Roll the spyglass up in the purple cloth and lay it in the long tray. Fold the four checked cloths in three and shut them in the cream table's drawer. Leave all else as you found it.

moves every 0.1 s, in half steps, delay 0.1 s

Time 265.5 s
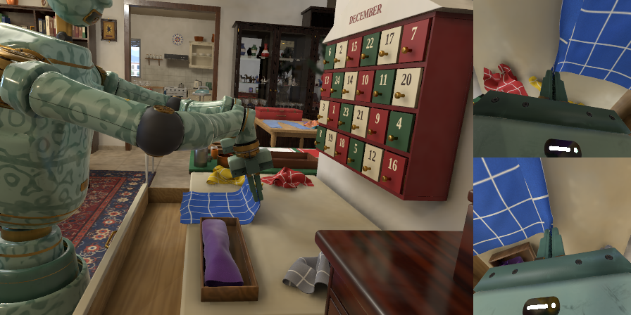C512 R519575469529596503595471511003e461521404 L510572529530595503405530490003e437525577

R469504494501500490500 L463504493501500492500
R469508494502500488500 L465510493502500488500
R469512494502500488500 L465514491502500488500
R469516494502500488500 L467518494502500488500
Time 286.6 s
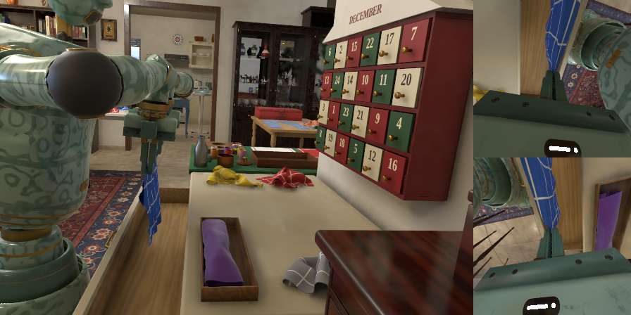C512 R449554436490600499599510511003e442502364 L443555494491600500401491489003e446503565

R458546448 L456548446498500502500e510558453
R463546457 L464548453
R476544469 L476546467
R488542480 L488544480
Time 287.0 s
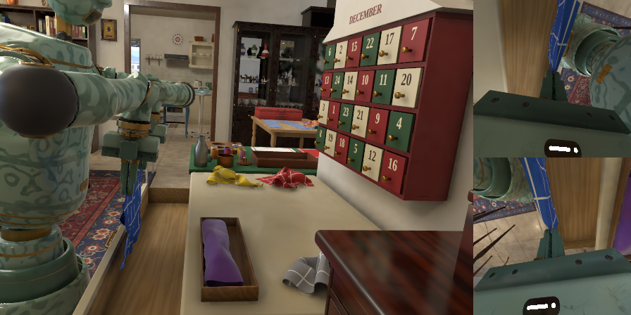C512 R442563427490599498599511511003e432507356 L436564484490599499401490489003e448511555

R499540492 L499540490
R508538499 L506538497
R514534502500500498500 L512534500500500498500
R516530502501500494500 L518530500501500496500
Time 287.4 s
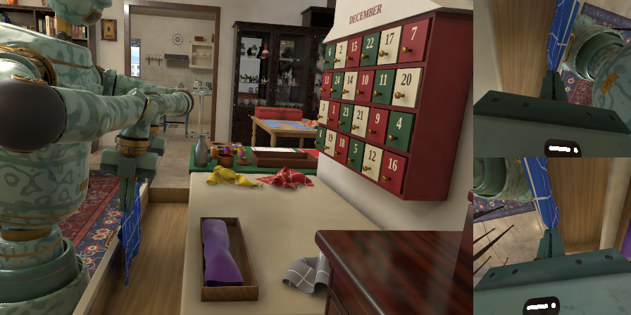C512 R444571426489599498599511511003e431511356 L437572483490599499401490489003e448516554

R522528503501500492500 L522528501501500494500
R524528503501500494500 L524528503501500492500e489538511
R526528503501500494500 L526528503501500492500
R526528503501500494500 L528528502499500494500
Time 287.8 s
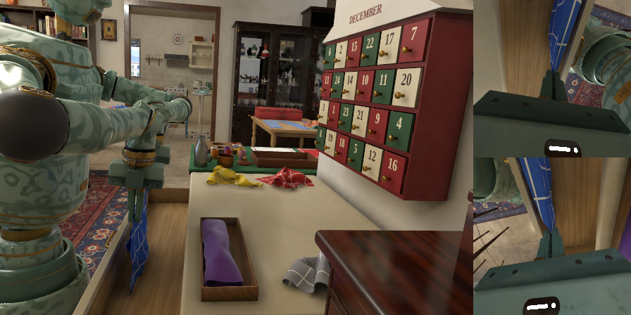C512 R450577426494600499599506511003e431515357 L443578484494600500401494489003e446523555

R528528504501500492500 L528528502499500494500
R528530504501500492500 L528530504501500492500
R528532504501500494500 L528532504501500492500
R528532504501500494500 L528530502501500494500
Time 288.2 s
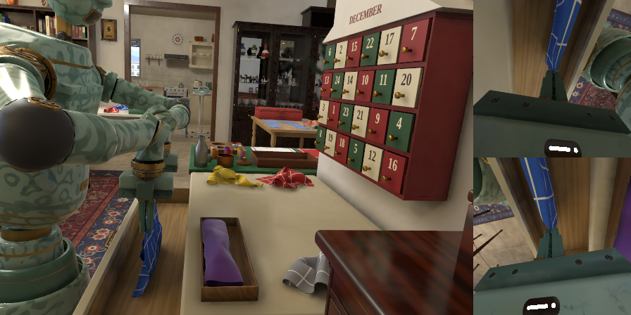C512 R456583427498600499599502511003e432518358 L450585485499600500401499489003e445528556

R528532506501500492500 L528530502501500492500
R528530504501500490500 L528530504501500490500
R526528503501500490500 L526528503501500490500
R524526503501500492500 L526526503499500492500
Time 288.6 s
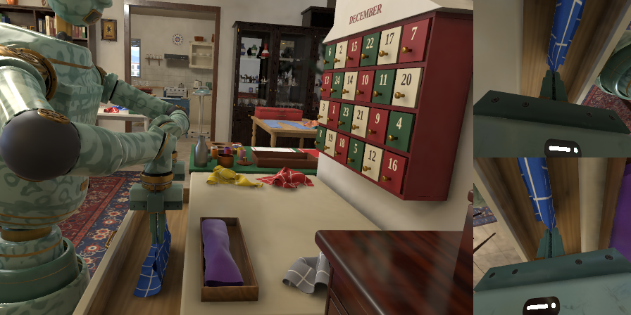C512 R463590428504600500599496511003e433522360 L456591485504600501401504489003e443532556

R518522502501500494500 L518520500499500494500
R512514502 L512514502
R504506502501500496500
L498502500500500498500
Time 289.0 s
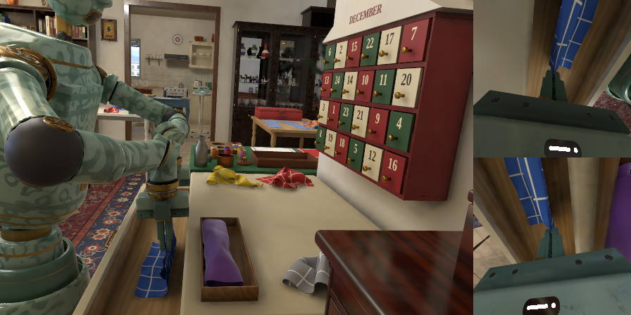C512 R466593428506600500599494511003e434524361 L460594486506600501401506489003e442534556

hold
hold
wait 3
R498504500 L500502500500500498500
R500506500500500498500 L502504500501500496500
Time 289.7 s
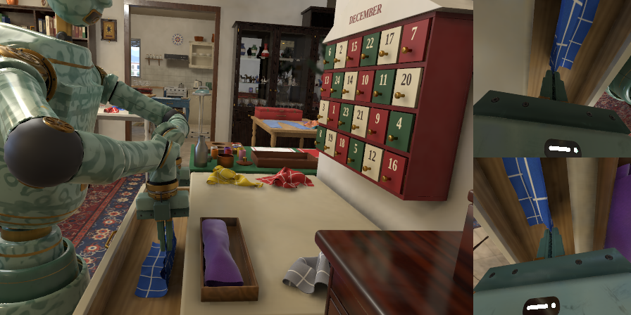C512 R466593428507600500599493511003e434524361 L460594486507600501401507489003e442534556

R502512500501500494500 L504510501501498494500
R504514501501500490500 L508514501501498490500
R504518501502500488500 L510518501502500488500
R504518501502500488500 L510518501502500488500
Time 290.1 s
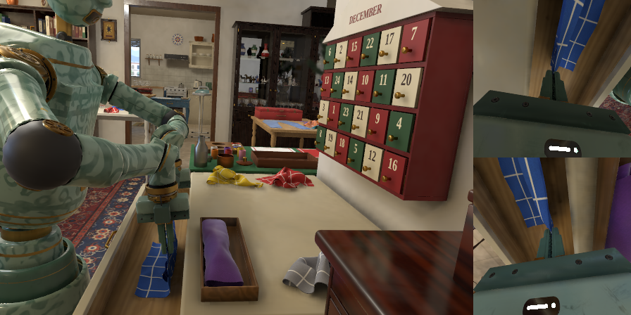C512 R467595428512599501599488511003e433526361 L461597486512599501401513489003e441536556

R504518501501500490500 L508516501501500490500
R502518500501500490500 L508516499501500490500
R502514500501500492500 L506512499501500492500
R500510500501500494500 L502508500
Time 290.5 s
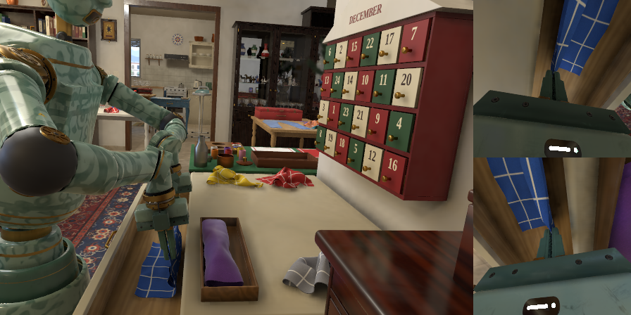C512 R468599428519598502598481511003e431528361 L464600486519598502403520489003e440538555

L500504500500500498500
L498502500500500498500
L496500499
hold
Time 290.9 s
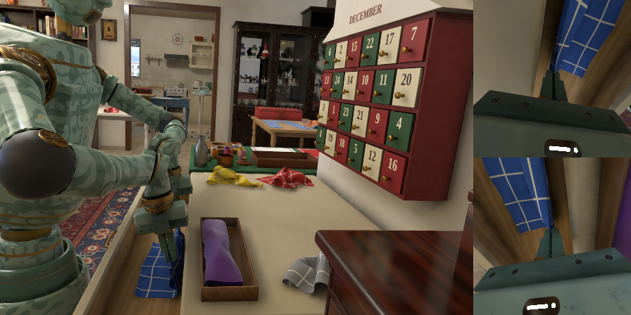C512 R469600429521598502597479511003e431528361 L465601486521598502403521489003e440539555

hold
hold
R492502499 L492500499
R486502498 L488500498e494512499
R478504497500500498500 L482504498500500498500
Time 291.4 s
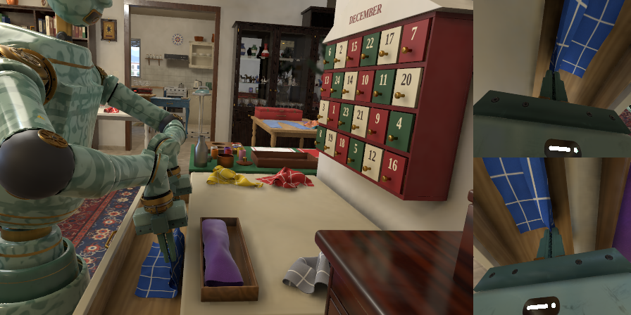C512 R468600428521598502597479511003e430528360 L464601486521598502403521489003e440539555

R472508496 L476506497
R468512496501500496500 L470510496501500496500
R468514498 L470512496
R468518496501500496500 L470518498501500496500
